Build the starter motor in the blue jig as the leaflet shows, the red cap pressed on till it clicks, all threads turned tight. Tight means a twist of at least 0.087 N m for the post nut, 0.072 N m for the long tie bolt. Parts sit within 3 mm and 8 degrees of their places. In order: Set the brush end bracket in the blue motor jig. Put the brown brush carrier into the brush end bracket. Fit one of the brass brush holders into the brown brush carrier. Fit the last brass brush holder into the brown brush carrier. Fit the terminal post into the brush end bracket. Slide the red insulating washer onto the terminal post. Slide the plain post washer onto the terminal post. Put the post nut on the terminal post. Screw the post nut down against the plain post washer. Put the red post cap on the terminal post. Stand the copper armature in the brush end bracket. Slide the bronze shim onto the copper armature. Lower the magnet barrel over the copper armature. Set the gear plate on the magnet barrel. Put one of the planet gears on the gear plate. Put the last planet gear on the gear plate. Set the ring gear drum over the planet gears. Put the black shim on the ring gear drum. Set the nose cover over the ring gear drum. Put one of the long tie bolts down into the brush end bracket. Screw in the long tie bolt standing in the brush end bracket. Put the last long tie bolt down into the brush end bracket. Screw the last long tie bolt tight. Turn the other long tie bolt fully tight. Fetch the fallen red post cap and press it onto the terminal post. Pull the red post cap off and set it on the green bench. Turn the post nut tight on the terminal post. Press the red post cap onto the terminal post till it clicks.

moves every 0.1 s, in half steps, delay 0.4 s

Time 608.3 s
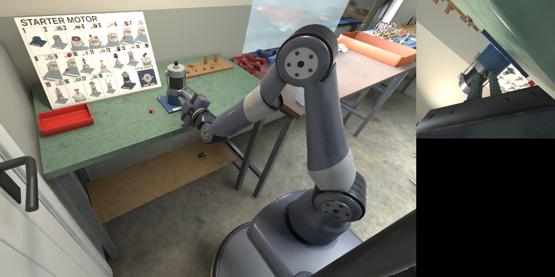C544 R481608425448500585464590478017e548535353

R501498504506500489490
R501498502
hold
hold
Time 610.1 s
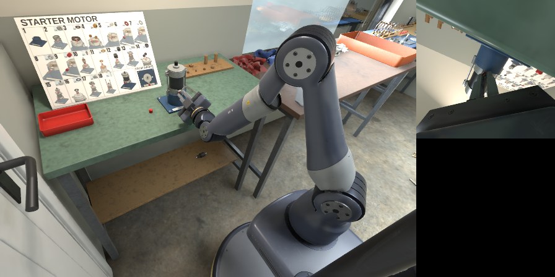C544 R480608426448499586431559458009e547535354

R503502500442498598500
R503502500440500599500
R503502500440500596500
R503502500440500596500
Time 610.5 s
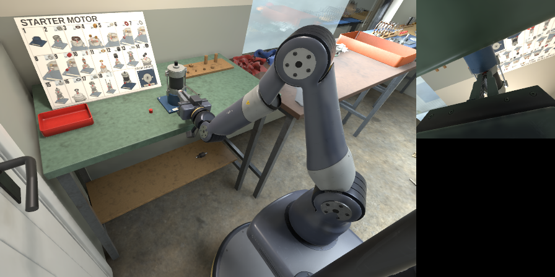C544 R480608426448499586416480449009e547535354

R503502500440500596500
R503502500440500596500
R503502500442500595500
R503502500442500595500
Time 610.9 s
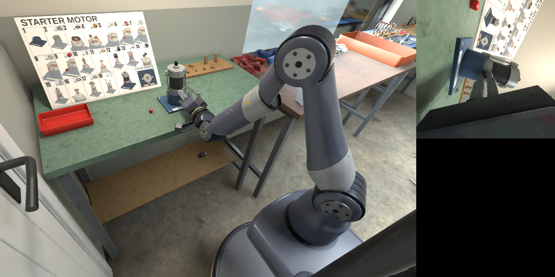C544 R480608426448499586458413474009e547535354

R503502500440500599500
R503502500445500592500
R503502500466500556500
R503502500484500521500
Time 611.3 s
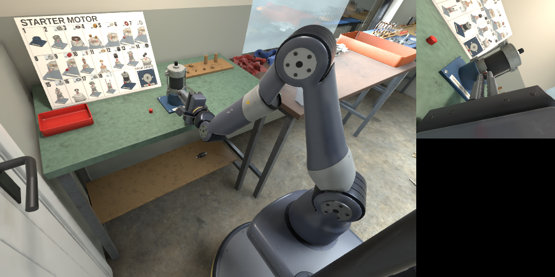C544 R480608426449500586526405515009e547535353

hold
hold
R502502499500500500507
hold
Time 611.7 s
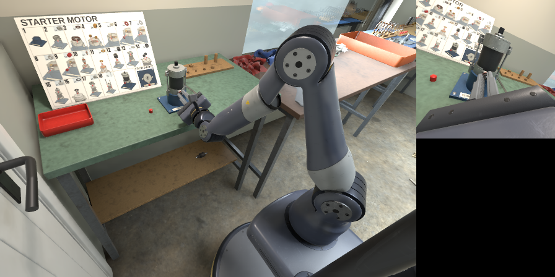C544 R480608426449500586568439540009e547535353

hold
R503498500
R503498500503500495500
R503498500524500461500
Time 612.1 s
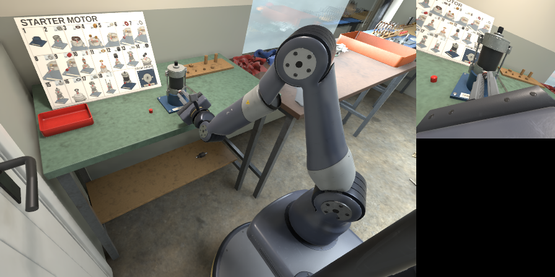C544 R480608426449500586569440541015e547535353

R503498500544500425500
R503500500554500409500
R502498499555500405500
R502498499557502404500
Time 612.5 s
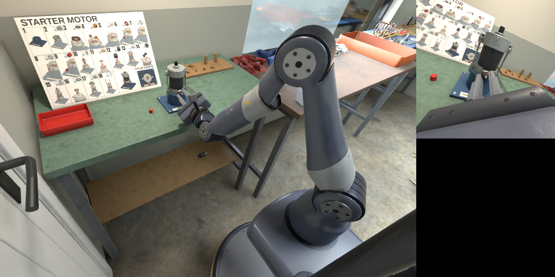C544 R480608426449500586565435539016e547535353

R502498499558502405500
R503500500558500405500
R503498500557500404500
R503498500557500404500
